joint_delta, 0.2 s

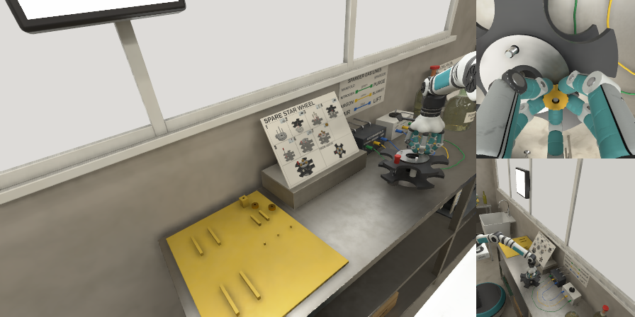R joints 55 58 55 0 67 86, 470 -577 949, 0 0 -100, -77 -64 0, 22, tips 0 -19 145, 18 -6 145, 11 15 145, -11 15 146, -18 -6 145. Torso joints 701. Base. Camera 105 424 1489, 78 -39 -48, -52 -84 -16

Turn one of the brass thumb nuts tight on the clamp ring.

R500500497501503764485t500518489i475509483m485480484r516477482l525508483 B500500500
